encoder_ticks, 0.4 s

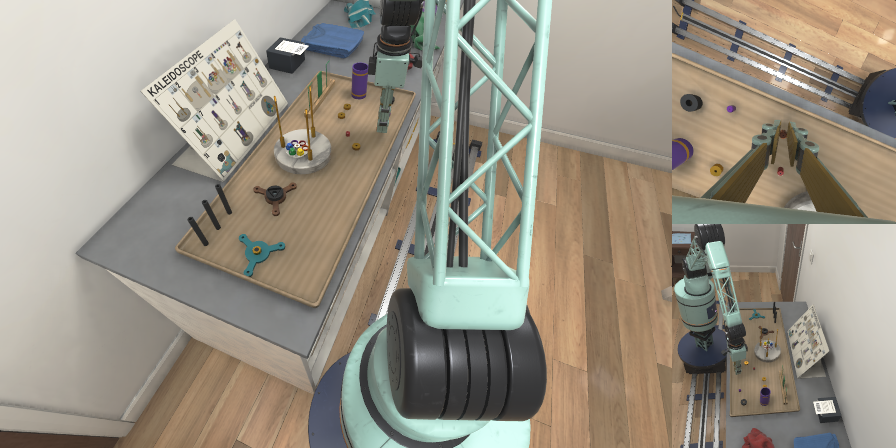R joints 38 43 106 0 31 97, 626 -473 60, 0 -1 -100, -71 70 -1, 14. Torso joints 79. Base. Camera 38 166 718, 46 -35 -82, -61 -79 0
2484,2532,3251,2046,2403,3146,14,79,0,0,2048

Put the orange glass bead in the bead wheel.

2458,2485,3256,2049,2451,3070,10,80,0,0,2048
